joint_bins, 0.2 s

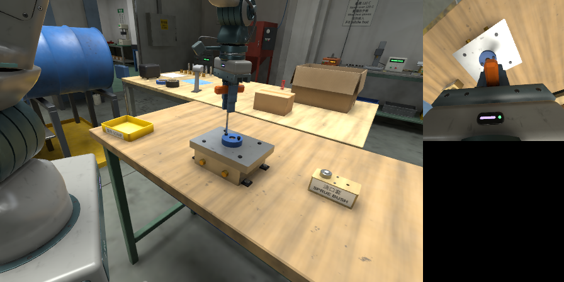R joints 22 23 43 106 -18 58 -148, 516 100 175, 0 0 -100, 6 100 0, 17. Torso joints 511. Base. Camera 215 -352 342, 43 78 -46, 88 -47 4

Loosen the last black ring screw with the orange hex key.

129 125 128 127 130 130 129 0 128 128 128 128
